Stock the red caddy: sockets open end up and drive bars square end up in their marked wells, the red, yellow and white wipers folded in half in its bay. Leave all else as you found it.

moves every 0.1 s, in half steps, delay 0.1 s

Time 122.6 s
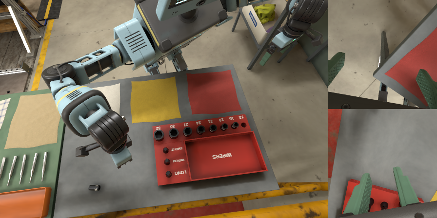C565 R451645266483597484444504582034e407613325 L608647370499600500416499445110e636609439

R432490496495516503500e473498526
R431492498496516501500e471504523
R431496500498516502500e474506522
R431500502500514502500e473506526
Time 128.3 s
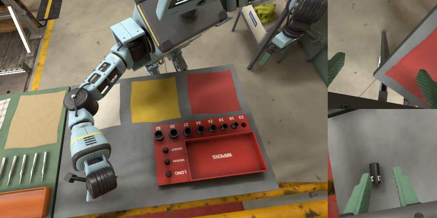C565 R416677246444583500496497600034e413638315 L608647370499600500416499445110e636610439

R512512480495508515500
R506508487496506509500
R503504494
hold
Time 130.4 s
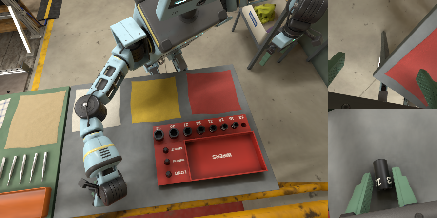C565 R413691242436577502503500600031e420644311 L608647370499600500416499445110e636610439

hold
R500500500500500500497
hold
R500498500500500500497
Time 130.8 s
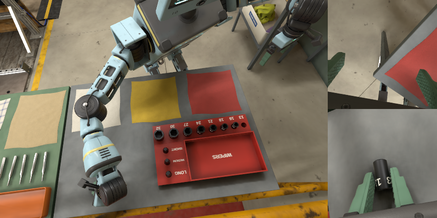C565 R413691242436577502503500600025e420644311 L608647370499600500416499445110e636610439

hold
R500500500500500500497
hold
R500502500500500500497
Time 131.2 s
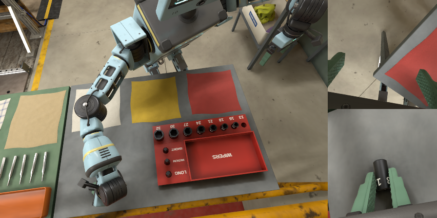C565 R413691242436577502503500600021e420644311 L608647370499600500416499445110e636610439

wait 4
R500482500 L502500502500498500500
R500464500 L501500504500494500500
R502446502500500500497 L504498509500492500500
R505440505 L508498514500490500500
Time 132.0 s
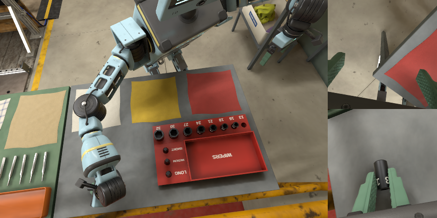C565 R413686242436577502503499600019e420642311 L608647370499600500418499443110e637610440

R508448510 L509498518500482500500
R512462512 L511498520500474500500
R516476513499500496500 L511498520500472500500
R518484513499502492500 L511498518500472500500
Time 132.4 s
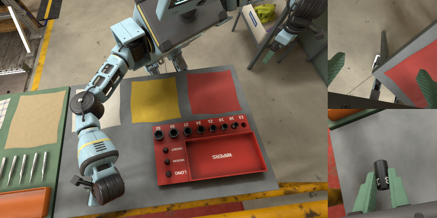C565 R415676244436577502503500600019e419639312 L610647374499600500428499431110e638610444

R527484521499506486500 L509498518500472500500
R539480529497508481500e484476507 L509500518500474500500
R551474542498510477500e481456515 L509500516500480500500e500500510
R562470550498512475500e479454517 L508498514500482500500e501500516
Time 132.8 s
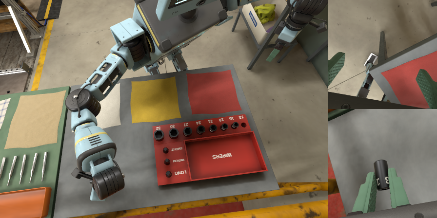C565 R422672249446584503507501600019e416636314 L612647378499600500443500418110e638610448

R563474548498510477500e483466515 L511498520500476500500
R559478543499508482500e490474510 L514496525500468500500
R560482541499508482500e495484507 L515498529500466500500e510520526
R562484538499508482500e497488504 L515498529500466500500
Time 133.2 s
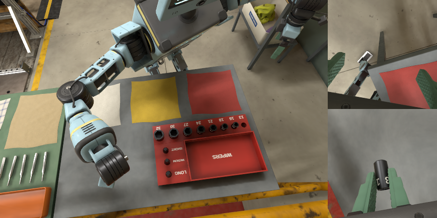C565 R438667260463593505515501599019e412628317 L615646384499600500465500406110e639612454

R559488533499508484500 L515498527500466500500
R558492529497510485500 L514496525500464500500
R556494526495514483500 L512498524500464500500
R559496525493516481500 L514498525500466500500
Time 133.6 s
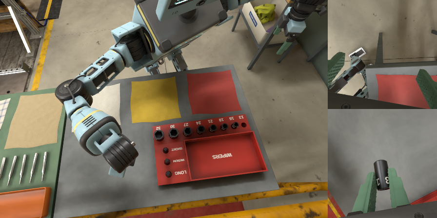C565 R449665266473596504521502598019e412627317 L618646389499600500488500401110e640614458

R565498524491518480500 L514498525500470500500e505520517
R571498525491520480500 L511498520500474500500e504516513
R582500529491520480500 L506500511500484500500
R592500533490522478500
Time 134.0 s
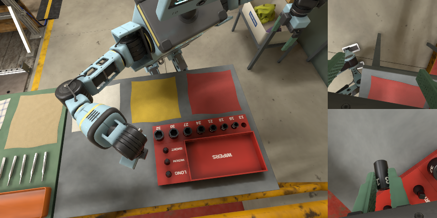C565 R464664272488599500536504593019e411627317 L621645394499600500510500400110e641617463

R597500536490522478500
R598500534490522478500e518492491 L500500500
R594500533489520480500e520488491 L503500505500496500500
R586498530491518480500e522492490 L504500509500488500500
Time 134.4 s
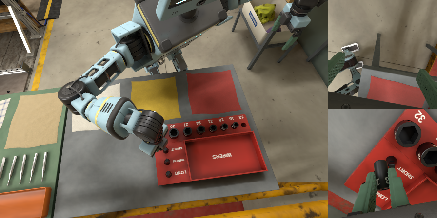C565 R486664279504600492551504586019e415626315 L621645394499600500511500401110e641617464

R575498526493516482500e522494490 L507498516500478500500
R565500522493514484500e524492490 L511498520500470500500
R561502521492514486500e524494490 L513498521500466500500
R562502519492514486500e528494489 L511498520500466500500
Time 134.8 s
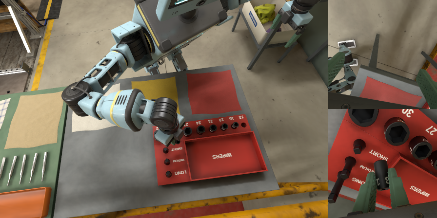C565 R502664285515598485562502579019e420624313 L623645398500600500529500404110e640618467

R567502520492516486500e535490488 L509498520500470500500e502516511
R573502521488518488500 L509498518500476500500
R581504523484522489500 L511500516500484500500
R589506526482524489500 L508498514500492500500
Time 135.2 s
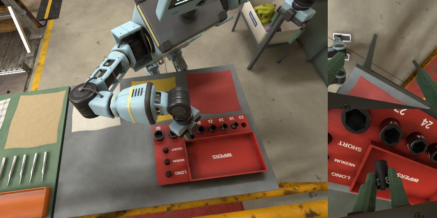C565 R518665289522594474572502570019e428622310 L625644402500600500549500413110e641621470

R593508527479526490500 L504498509
R593508525477526490500 L503500505500498500500
R593508525478526488500e604480496
R591508524480526488500e609482503
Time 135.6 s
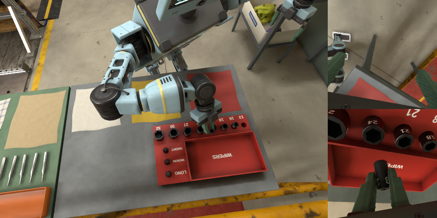C565 R539667295523587455584506554019e448619307 L626644403500600500551500414110e641622472

R591506524480526488500e616490511
R593508525480526488500e622496520
R591508524479526490500e623498530
R589506526477526490500
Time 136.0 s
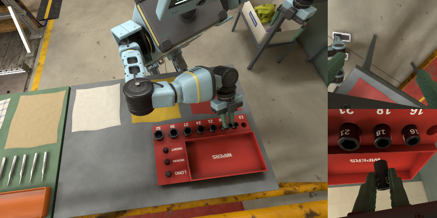C565 R559668300519576438594505535019e473616309 L626644403500600500551500414110e640621472

R583506525479524490500
R571504521481522491500
R548504515485518491500 L500500500500498500500
R527506509491512494500 L502498502500496500500
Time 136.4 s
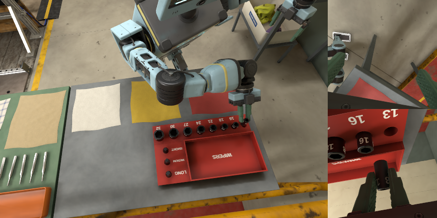C565 R577670305512565425599502517019e498618319 L626644403500600500551500414110e640621472

R518514503 L501498504500494500500
R517526505
R511534504498500500500 L502500502500498500500
R504536501
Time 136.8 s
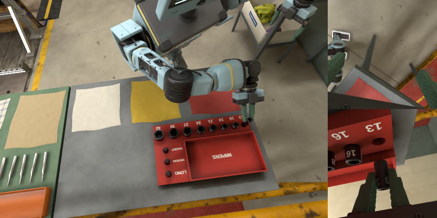C565 R581674306510563423599500513019e505622323 L626644404500600500554500416110e640622473

R502534500
R500530502
R500516500
hold
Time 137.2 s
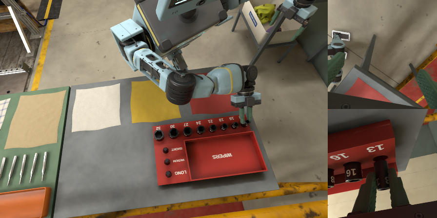C565 R581681306510562422599500513019e507626323 L627644404500600500554500416110e640622473

hold
hold
R500500502508500501500
R501498504512500500500
R502500502508500499500
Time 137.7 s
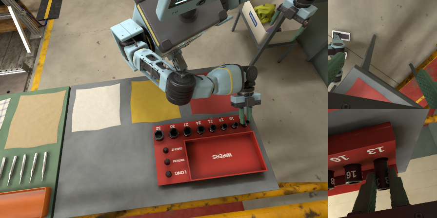C565 R581681307510564424599500513019e506626323 L627644404500600500554500416110e640622473

R500504502
R500506500
R500508500
R500508500
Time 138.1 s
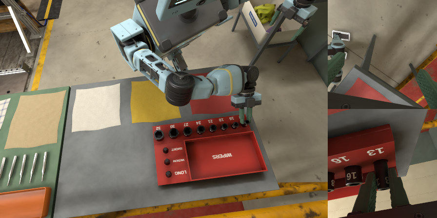C565 R581682307510567426599500513019e506627322 L626644404500600500554500416110e640622473

R500508500e504498503
R500508500
R500506500
hold
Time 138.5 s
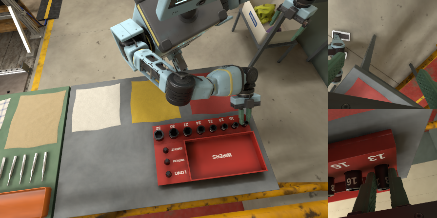C565 R581684307510567426599500513019e506627322 L626644404500600500554500416110e640622473

hold
hold
R500500500500500500509
hold
hold
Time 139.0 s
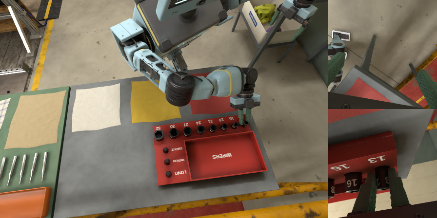C565 R581684307510567426599500513021e506627322 L626644404500600500554500416110e640622473

hold
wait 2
R499484508 L496502499500500500460
R497464516 L492504497500500500460
R494444521 L487508492500500500460
